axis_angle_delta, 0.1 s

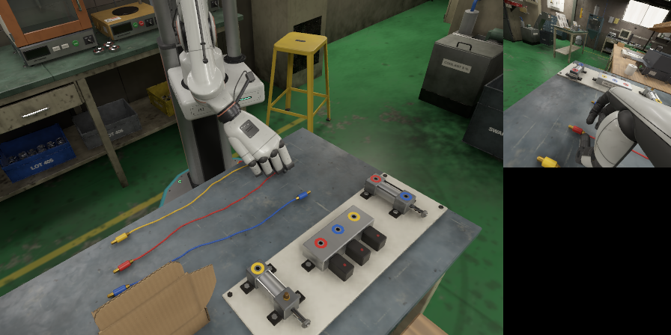R 529 71 849, -9 31 -95, 95 30 0, 11, tips 24 44 155, 25 90 156, 9 62 105, -14 57 94, -30 55 84. Base. Camera 1202 -216 1476, -72 23 -65, 36 93 -6

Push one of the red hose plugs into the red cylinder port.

position: 0.1 0.6 -1.1; gripper: 1.0; thumb: 0.0 0.0 0.0; index: 0.0 0.0 0.1; middle: 0.0 0.0 0.0; ring: 0.0 0.0 0.0; little: 0.0 0.0 -0.1
base: 0.0 0.0 0.0
